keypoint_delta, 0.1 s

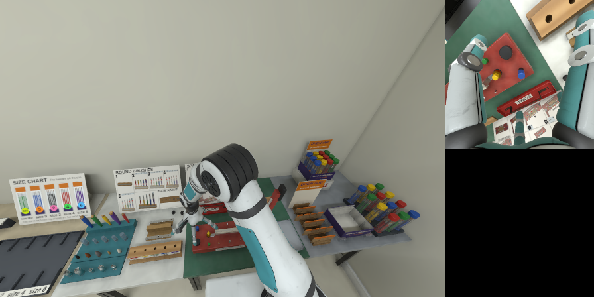R -147 812 401, -1 100 0, -12 -1 99, 158, tips 0 -90 147, 111 -36 130, 53 72 147, -53 72 147, -112 -36 130. Base. Camera 957, 0 60 80, 100 0 0

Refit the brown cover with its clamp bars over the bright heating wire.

R495501501t500503500i501500499m499499500r501499500l499500499 B500500500
